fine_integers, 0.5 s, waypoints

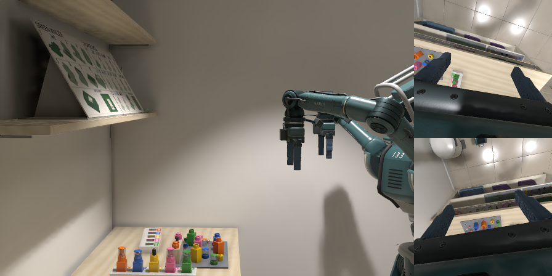R 317 -156 1291, 0 0 -100, 0 100 0, 110. L 489 129 1288, 0 0 -100, 0 100 0, 110. Base. Camera 777 1679 1485, 0 -100 -7, -100 0 0
31722,-15637,129109,-4,-31399,-19,11000,48948,12903,128807,-4,-31406,8,11000,0,0,0

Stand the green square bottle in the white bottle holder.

31603,-15580,129167,-3,-31416,-9,11000,48834,12960,128869,-5,-31414,10,11000,9558,-1862,958
